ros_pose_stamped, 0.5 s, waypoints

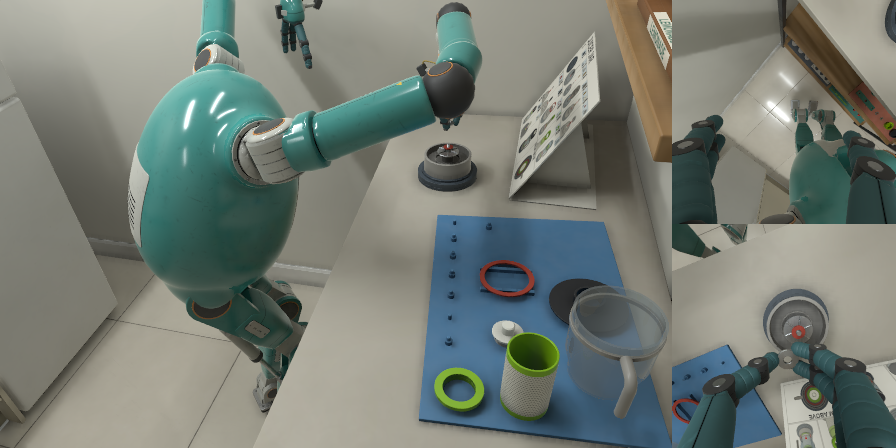R 519 -131 169, -2 -1 -100, 82 57 -2, 13, tips 0 -13 145, 12 16 147, -12 17 147. L 287 236 278, 0 0 -100, 0 -100 0, 126, tips 0 75 145, 12 -74 147, -12 -74 147. Base. Camera -142 -1112 767, 27 75 -60, 91 -40 -9
right_pose: {position: {x: 0.5185, y: -0.1315, z: 0.1688}, orientation: {x: -0.462, y: -0.887, z: 0.006, w: 0.006}}
right_gripper: {position: 0.0125}
right_thumb: {thumb_x: 0.0000, thumb_y: -0.0133, thumb_z: 0.1454}
right_index: {index_x: 0.0115, index_y: 0.0160, index_z: 0.1469}
right_middle: {middle_x: -0.0115, middle_y: 0.0166, middle_z: 0.1465}
left_pose: {position: {x: 0.2874, y: 0.2364, z: 0.2776}, orientation: {x: -1.000, y: 0.000, z: 0.000, w: 0.000}}
left_gripper: {position: 0.1261}
left_thumb: {thumb_x: 0.0000, thumb_y: 0.0751, thumb_z: 0.1454}
left_index: {index_x: 0.0115, index_y: -0.0740, index_z: 0.1465}
left_middle: {middle_x: -0.0115, middle_y: -0.0741, middle_z: 0.1465}
base: {forward: 0.0000, left: 0.0000, turn_left: 0.000}

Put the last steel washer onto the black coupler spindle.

right_pose: {position: {x: 0.5296, y: -0.1131, z: 0.1459}, orientation: {x: -0.462, y: -0.887, z: 0.004, w: 0.003}}
right_gripper: {position: 0.0004}
right_thumb: {thumb_x: 0.0000, thumb_y: -0.0016, thumb_z: 0.1408}
right_index: {index_x: 0.0115, index_y: 0.0049, index_z: 0.1429}
right_middle: {middle_x: -0.0115, middle_y: 0.0085, middle_z: 0.1438}
left_pose: {position: {x: 0.2872, y: 0.2363, z: 0.2778}, orientation: {x: -1.000, y: 0.000, z: 0.000, w: 0.000}}
base: {forward: -0.0002, left: -0.0001, turn_left: 0.000}
